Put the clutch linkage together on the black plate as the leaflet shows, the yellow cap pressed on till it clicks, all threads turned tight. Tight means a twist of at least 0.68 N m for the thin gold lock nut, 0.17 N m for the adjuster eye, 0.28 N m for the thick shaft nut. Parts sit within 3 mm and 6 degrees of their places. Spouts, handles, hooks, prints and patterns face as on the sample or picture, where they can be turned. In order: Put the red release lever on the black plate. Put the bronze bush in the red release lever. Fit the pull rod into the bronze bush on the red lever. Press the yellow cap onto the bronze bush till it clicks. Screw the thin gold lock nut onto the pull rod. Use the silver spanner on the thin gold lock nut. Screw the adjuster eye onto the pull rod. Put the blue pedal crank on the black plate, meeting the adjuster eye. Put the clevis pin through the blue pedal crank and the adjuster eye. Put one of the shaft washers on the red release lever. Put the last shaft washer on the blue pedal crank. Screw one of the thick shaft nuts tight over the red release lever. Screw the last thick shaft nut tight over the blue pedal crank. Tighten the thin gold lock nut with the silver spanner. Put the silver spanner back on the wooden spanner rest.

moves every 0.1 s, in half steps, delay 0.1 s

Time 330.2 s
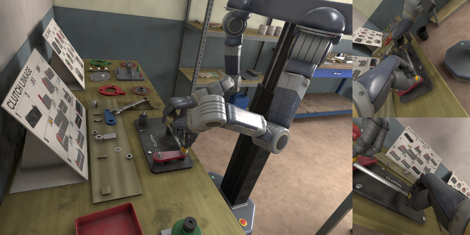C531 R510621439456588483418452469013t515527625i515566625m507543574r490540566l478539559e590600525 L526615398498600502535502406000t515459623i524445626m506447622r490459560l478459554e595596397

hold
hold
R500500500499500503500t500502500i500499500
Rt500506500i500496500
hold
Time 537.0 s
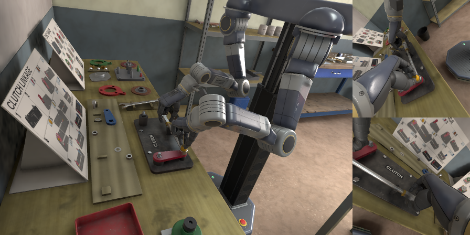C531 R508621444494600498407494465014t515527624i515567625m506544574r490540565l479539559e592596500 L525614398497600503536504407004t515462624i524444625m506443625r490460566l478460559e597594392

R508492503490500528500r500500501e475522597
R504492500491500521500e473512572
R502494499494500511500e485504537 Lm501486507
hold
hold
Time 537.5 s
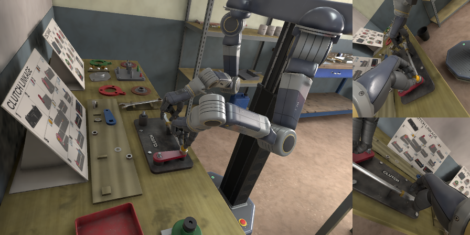C531 R508619444475596490410474466014t515527624i515567625m506544574r490540566l479539559e587601520 L525614398497600503536504407003t515462624i524444625m506444625r490460566l478460559e597594392

hold
Lm501486507
R500500500
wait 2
R502496499
R504488500
R507478501
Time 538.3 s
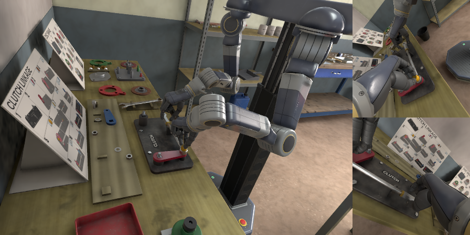C531 R509618444476597490410474466014t515527624i515567625m506544574r490540566l479539559e587601519 L525614398497600503536504407003t515462624i524444625m506444625r490460566l478460559e597594392

R508470503
R508464503
R510466503
R507474501 Lm501486507
R503484501
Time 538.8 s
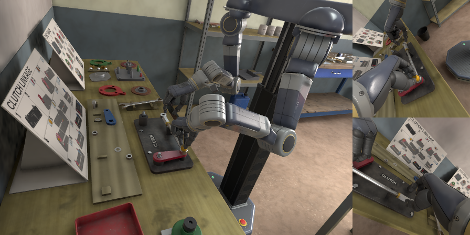C531 R511610445476597490410474466014t515527624i515567625m506544574r490540566l479539559e589600517 L525614398497600503536504407003t515462624i524444625m506444625r490460566l478460559e597594392

R501492502
Lm501487507
hold
hold
Rt500499500i500502500
Rt500491502i499511502
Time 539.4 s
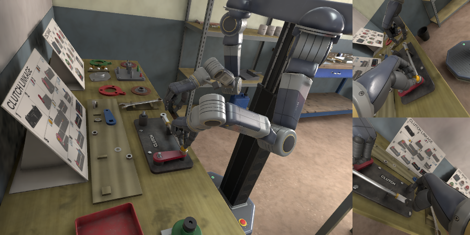C531 R511608446476597490410474466014t515527624i515567625m506544574r490540566l479539559e589600516 L525614398497600503536504407003t515462624i524444625m506445625r490460566l478460559e597594392

Rt500477502i499525502 Lm501486507
Rt500467499i500532499
Rt501470497i501527496
Ri501515496
Rt500491498 Lm500485507
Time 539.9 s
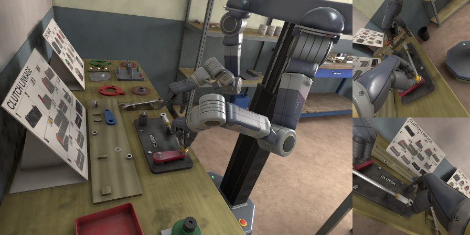C531 R511608445476597490410474466067t515490624i515601625m506544574r490540566l479539559e589600516 L525614398497600503536504407003t515462624i524444625m506445625r490460566l478460559e597594392

hold
hold
R487502499502498499500t500508501i500492500 L502516499t500509500i500491500m500475505
R470502501t500512501i500488500 L502508499t500518500i500483500m500464503
R448502506502498495500t500513501 L502496499t500517500i500483500m500461501
R430502509501498493500t500511498i500489490 L500480504m500477499
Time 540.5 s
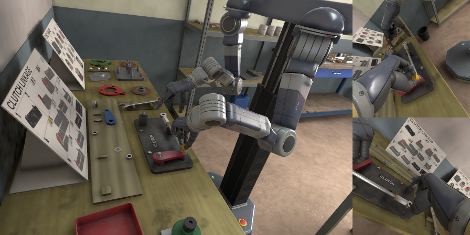C531 R507608445477597491410475465056t515497624i515592625m506544574r490540566l479539559e589600510 L525614398499600503536503407031t515473624i524433625m506421629r490460566l478460559e597594392

R414500512502498495500t500511491i501488482e496470389 L502460504m500507497
R406498513504496494500t501514483i501489484 L503456503500498500500m500516498e495486476
R414496512502496495500i500498493 L502464495501496502500m500514498e502484473
R427498511500498496500t500504492i500497498e458464418 L502476488503494503500m500507499e508488477
R434500512501498497500t500502498i500501500e475432391 L502480488506494504500e510492483
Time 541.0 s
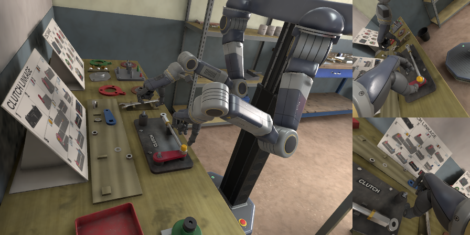C531 R486608447483598494409482462032t516515610i516578609m506544574r490540566l479539559e584593488 L525606397498600503537503407041t515480624i524426625m506423625r490460566l478460559e596592387

R450498510t499503501i501495498m500500499r500500499e491390367 L503486486506492504500e513496488
R480500504502498499500t500502498i500500499m500499500r499500500e503402402 L503492481506490504500e515498494
Rt500505498i500496498m500500499r500500499e503452460 L505496481507490506500e514500497
R505502502500500500500t501511496i501491497m501500497r500500497l500501498 L504496483505490507500
Rt500500499i500499500m501500500r500500501l500500501 L503496486504490505500
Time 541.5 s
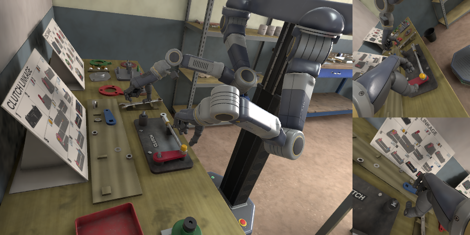C531 R475608448486599495410485460027t516518607i516576607m506543574r490540566l479539559e581573463 L525603392494599508544510411040t515481624i524426625m506425625r490460566l478460559e600591385

Rt500497500i499503501m500500501r500500501l500500501 L501496491503494503500
Ri499506502 L501500497
hold
hold
hold
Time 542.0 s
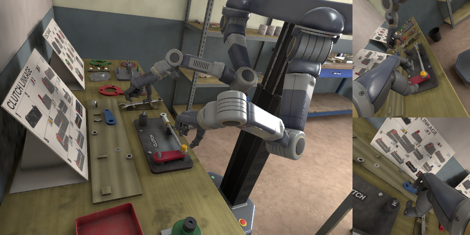C531 R475608448486599494410484460027t516518606i516576608m506544574r490540566l478539560e582573463 L526603390491599510548514413040t515481624i524426625m506425625r490460566l478460559e601591385

hold
R502498506
L500498504
R502498504
L502498504
hold
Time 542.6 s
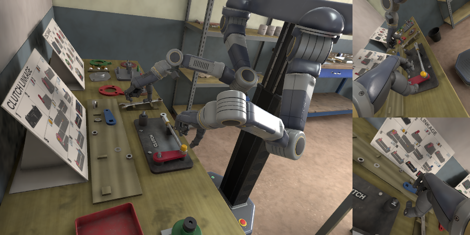C531 R476608449486599494410484460027t516518606i516576608m506544574r490540566l478539560e582574463 L525602390491599510548514413040t515481624i524426625m506425625r490460566l478460559e601591385

hold
hold
Re497510508
hold
hold
R502500504
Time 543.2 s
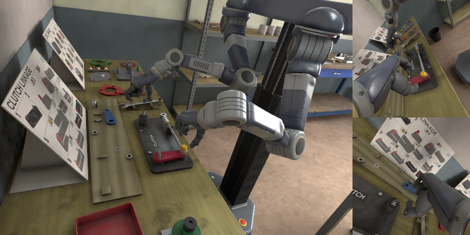C531 R476608449486599494410484460027t516518606i516576608m506544574r490540566l478539560e582575464 L526602390491599510548514413040t515481624i524426625m506425625r490460566l478460559e601591385

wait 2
R507492501 L502498495503496501500
R513484499 L503498486506492504500
R521470498 L504498472509484507500
R529460497 L506496461512478508500
R534454495 L506496452513476512500
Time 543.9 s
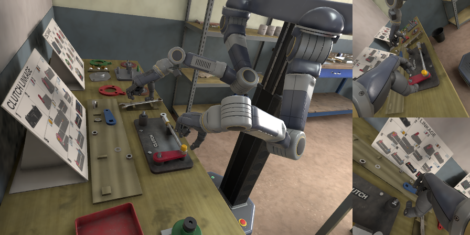C531 R479604448486599494410484460027t516518606i516576608m506544574r490540566l478539560e585573463 L526602386486598515555520419040t515481624i524426625m506425625r490460566l478460559e604592387

R534454495e520494501 L507496448515474515500
R526464496e509508507 L506496446517472515500
R519476499e503510507 L506494446518470512500
R509486501e500504504 L506496450515474511500
L504498457513478512500
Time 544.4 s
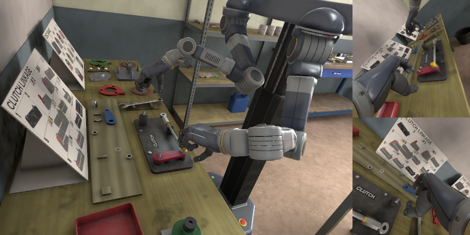C531 R486594447485599494410484460027t516518606i516576608m506544574r490540566l478539560e589573465 L527601371469592524570539440040t515481624i524426625m506425625r490460566l478460559e607594390

L503498471510484509500
L504498483506488504500
hold
L500498500
hold
